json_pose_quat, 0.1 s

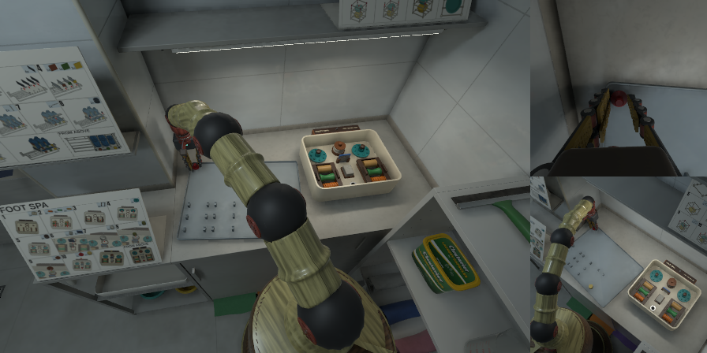R 817 34 860, 0 0 -100, -41 -91 0, 32. Base. Camera 44 152 1737, 50 -32 -81, -54 -84 0
{"arm": {"position": [0.817, 0.034, 0.860], "rotation": [0.001, 0.978, -0.209, 0.001], "gripper": 0.032}, "base": [0.000, 0.000, 0.000]}

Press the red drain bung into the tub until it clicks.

{"arm": {"rotation": [0.000, 0.978, -0.209, 0.002], "gripper": 0.009}}
